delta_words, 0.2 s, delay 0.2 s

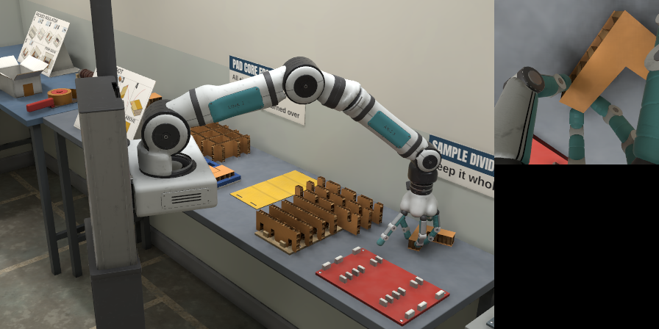R 470 944 1594, 0 100 0, 62 0 -79, 32, tips 0 -24 147, 110 -36 132, 15 20 147, -14 19 147, -108 -35 133. Base. Camera 976, 0 41 91, 100 0 0

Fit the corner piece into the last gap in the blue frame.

R left 3 up 44 away 3 ccw 1 close 15t500502499i500500500m498497499r501500500l501501501 B500500500
